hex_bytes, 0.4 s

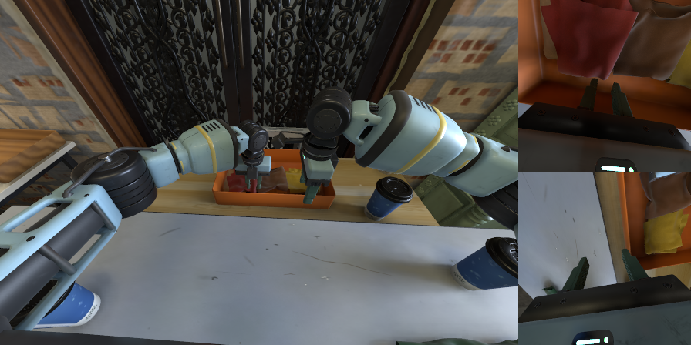R 123 349 289, 0 100 -1, 5 1 100, 60. L -20 475 410, 0 100 1, 100 0 -5, 26. Base. Head 3 45. Camera 514, 0 71 71, 100 0 0

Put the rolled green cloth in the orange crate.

80080080080080080074D7DF74351F7FC8088049E8800800800800800
